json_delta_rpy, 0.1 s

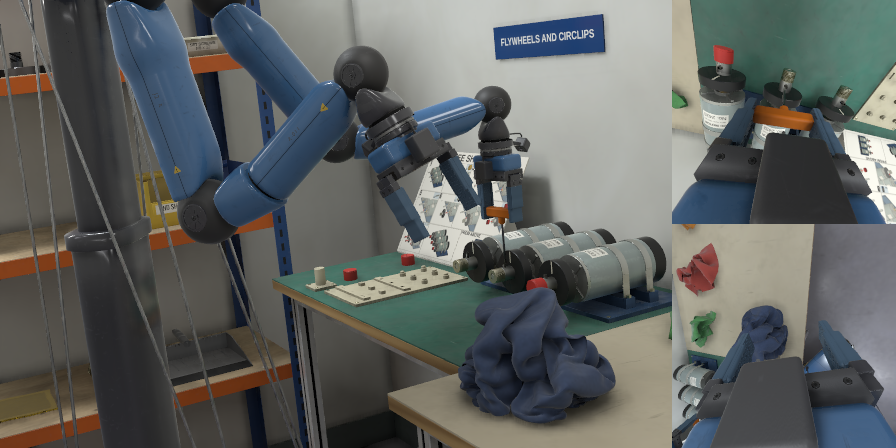R 506 -306 330, 43 -9 -90, -65 -72 -24, 94. L 575 337 203, 0 -1 -100, -65 76 -1, 75. Camera 595 -1547 562, -19 97 -18, 98 17 -11

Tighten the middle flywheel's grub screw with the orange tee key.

{"right": {"position": {"x": 0.0, "y": 0.1, "z": 0.0}}, "left": {"position": {"x": -0.2, "y": -0.2, "z": 1.3}, "grip": 0.69}}
